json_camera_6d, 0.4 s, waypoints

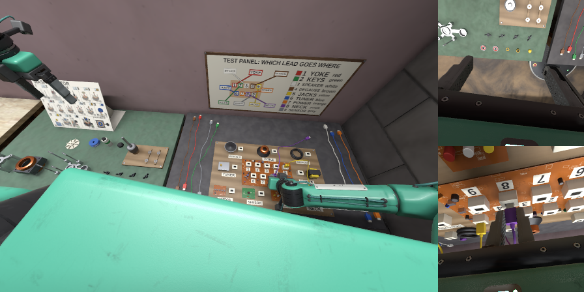R 280 155 734, 7 -10 99, -99 -9 6, 17. L -504 -151 445, 0 54 84, 98 17 -11, 110. Base. Camera 763, 0 -53 -85
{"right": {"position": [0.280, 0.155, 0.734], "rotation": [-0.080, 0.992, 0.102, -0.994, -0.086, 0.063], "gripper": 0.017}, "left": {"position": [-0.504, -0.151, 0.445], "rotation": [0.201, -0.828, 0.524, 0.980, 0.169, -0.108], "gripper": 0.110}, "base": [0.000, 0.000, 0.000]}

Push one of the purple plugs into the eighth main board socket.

{"right": {"position": [0.280, 0.162, 0.744], "rotation": [-0.080, 0.992, 0.100, -0.994, -0.087, 0.062], "gripper": 0.000}, "left": {"position": [-0.503, -0.150, 0.444], "rotation": [0.201, -0.828, 0.524, 0.980, 0.169, -0.108], "gripper": 0.110}, "base": [0.000, 0.001, 0.000]}
